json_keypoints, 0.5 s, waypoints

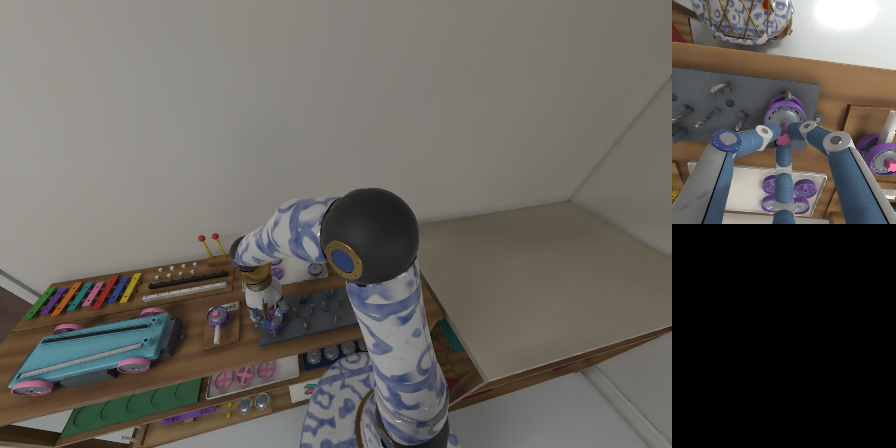R 363 241 880, -1 0 -100, 40 92 0, 11, tips 0 -12 146, 10 6 147, -15 8 146. Base. Camera 22 132 1485, 73 -17 -66, -22 -98 0
{"arm": {"points": [363.9, 240.7, 1000.2, 356.4, 226.3, 880.2, 368.9, 255.2, 880.1], "thumb": [0.0, -12.4, 146.3], "index": [10.2, 6.0, 146.6], "middle": [-14.7, 8.5, 145.8]}, "base": [0.0, 0.0, 0.000]}

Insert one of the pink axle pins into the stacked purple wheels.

{"arm": {"points": [362.7, 241.8, 986.0, 357.3, 232.6, 866.1, 365.3, 251.0, 866.0], "thumb": [0.0, -0.4, 140.3], "index": [-6.8, -3.0, 136.6], "middle": [2.3, -0.5, 135.8]}, "base": [0.1, 0.1, 0.000]}
